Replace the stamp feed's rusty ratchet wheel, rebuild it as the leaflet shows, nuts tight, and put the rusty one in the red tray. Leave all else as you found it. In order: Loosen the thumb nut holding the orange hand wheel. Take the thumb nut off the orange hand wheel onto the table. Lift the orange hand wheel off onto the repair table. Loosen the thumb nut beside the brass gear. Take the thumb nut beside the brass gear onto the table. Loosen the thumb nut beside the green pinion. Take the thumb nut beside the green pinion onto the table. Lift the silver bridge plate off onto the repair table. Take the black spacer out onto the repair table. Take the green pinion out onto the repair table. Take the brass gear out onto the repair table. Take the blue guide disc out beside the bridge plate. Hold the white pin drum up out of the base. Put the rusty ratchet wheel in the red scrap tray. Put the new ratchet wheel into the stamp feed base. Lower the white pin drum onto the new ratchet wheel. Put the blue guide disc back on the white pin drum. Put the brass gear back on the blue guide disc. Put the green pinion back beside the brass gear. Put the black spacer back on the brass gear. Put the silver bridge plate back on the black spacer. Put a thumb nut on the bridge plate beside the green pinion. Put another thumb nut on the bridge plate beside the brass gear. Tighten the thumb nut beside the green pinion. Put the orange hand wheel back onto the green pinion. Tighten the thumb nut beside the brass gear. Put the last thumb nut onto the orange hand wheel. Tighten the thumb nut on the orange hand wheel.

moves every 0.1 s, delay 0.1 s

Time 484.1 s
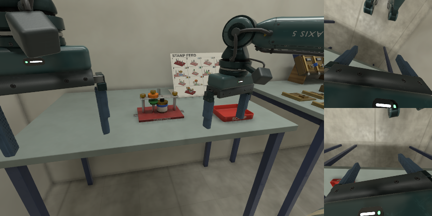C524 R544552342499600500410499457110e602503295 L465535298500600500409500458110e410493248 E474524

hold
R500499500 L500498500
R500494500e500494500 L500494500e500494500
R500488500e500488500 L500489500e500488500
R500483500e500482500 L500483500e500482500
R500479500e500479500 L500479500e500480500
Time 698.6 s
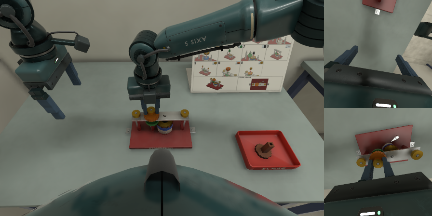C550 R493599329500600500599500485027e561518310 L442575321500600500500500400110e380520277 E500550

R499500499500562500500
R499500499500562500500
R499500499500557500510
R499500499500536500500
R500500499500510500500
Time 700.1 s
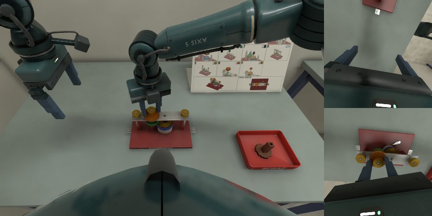C550 R493599329500600500586500551037e563522311 L442575321500600500500500400110e380520277 E500550

R500500500500439500500
R500500500500439500500
R500500500500438500500
R500500500500438500500
R499501499500438500500
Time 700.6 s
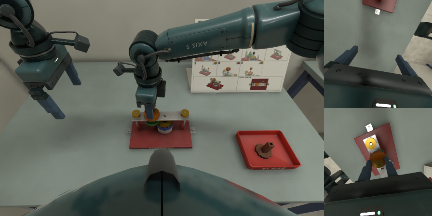C550 R493599329500600500492500600037e564525311 L442575321500600500500500400110e380520277 E500550

R499500500500439500500
R500500500500438500500
R500500500500439500500e502502500
R500500500500438500500
R500500500500438499500
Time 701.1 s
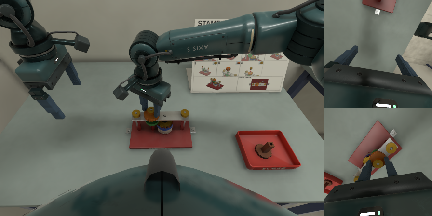C550 R493599328499600500407499537037e565528312 L442575321500600500500500400110e380520277 E500550

R500500500500439499500
R500500500500443500479
R500500500500463500500
R500500500500485500500
hold
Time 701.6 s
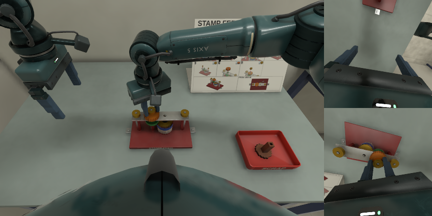C550 R493599329500600500412500452027e565530312 L442575321500600500500500400110e380520277 E500550

hold
R499500500500525500500
R499500500500549500500
R499500500500561500500e499492499
R499500500500562500500
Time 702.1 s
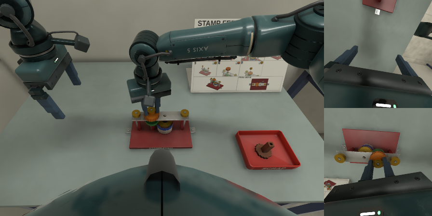C550 R493599329500600500400500493027e565529312 L442575321500600500500500400110e380520277 E500550

R499500500500562500500
R499500500500562501500
R499500500500562501500
R500500500500561500500e498492499
R500500500500562500500
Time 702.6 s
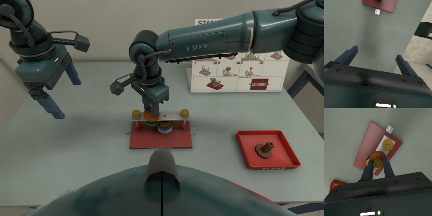C550 R493599329500600499451500587027e564526311 L442575321500600500500500400110e380520277 E500550

R500500499500562500500
R500500499501562500500
R500500499501561500500
R500500499500562500500e498490498
R500500499500562500500
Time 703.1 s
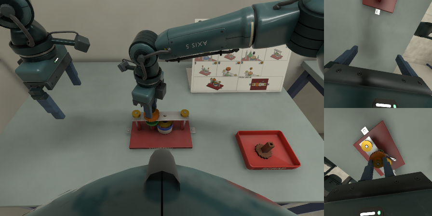C550 R493599329499600500556501583027e563522311 L442575321500600500500500400110e380520277 E500550

R500499499500562500500
R500499498500561500500
R500499498500561500500
R500499498500562500500
R499499498500562500500e494487497
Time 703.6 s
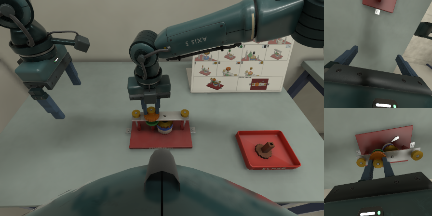C550 R493599329499600500599501486027e561518310 L442575321500600500500500400110e380520277 E500550

R499499498500562500500
R499499498500562500500
R500499500500559500500
R501499500500538500500
R501499500500516500500
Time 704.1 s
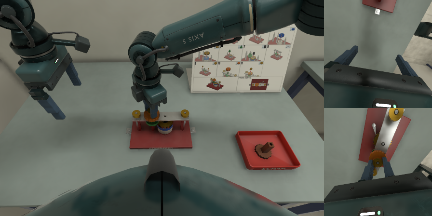C550 R493599329500600500538500407027e558513308 L442575321500600500500500400110e380520277 E500550

hold
hold
R501499500500501500510
R501499500500501500509
hold
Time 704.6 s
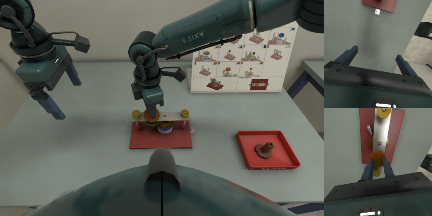C550 R493599329499600500532500405032e558513308 L442575321500600500500500400110e380520277 E500550

R500500500
R500499500
R501489500
R505478499500500500513
R517469498500499500500
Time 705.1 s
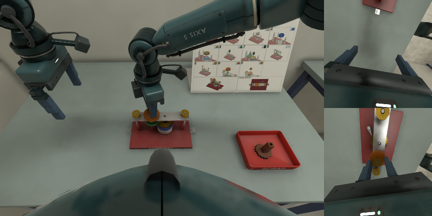C550 R494595329499600500531500405038e560510307 L442575321500600500500500400110e380520277 E500550

R530466495500498500524
R539471495500498500500
R542478494499497500519
R543484494499497500500
R543487493500497499518
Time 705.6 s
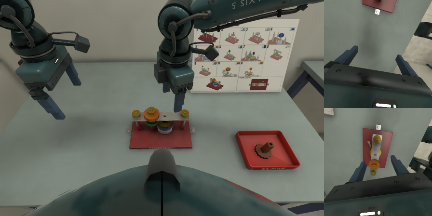C550 R513581326499600500536500407075e580502300 L442575321500600500500500400110e380520277 E500550

R544490493500497499500
R543491494500497499519e537496479
R543492494500498500500e537498477
R541494494500498500512
R535496495499498500500
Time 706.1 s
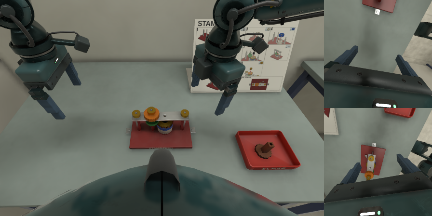C550 R536576322499600501540501408110e601501289 L442575321500600500500500400110e380520277 E500550

R526497496499498499500
R514499498
hold
hold
hold
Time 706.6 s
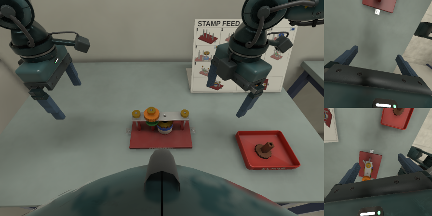C550 R543576321500600500542500409110e606502285 L442575321500600500500500400110e380520277 E500550

hold
hold
hold
hold
hold
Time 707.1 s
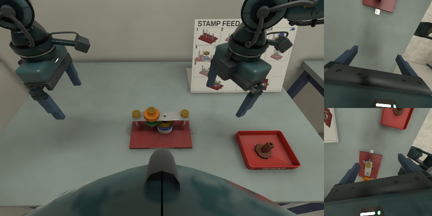C550 R543576321500600500542500409110e606502285 L442575321500600500500500400110e380520277 E500550

hold
hold
hold
hold
hold
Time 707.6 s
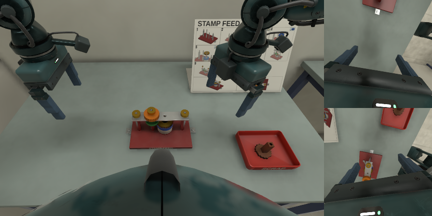C550 R543576321500600500542500409110e606502285 L442575321500600500500500400110e380520278 E500550

done
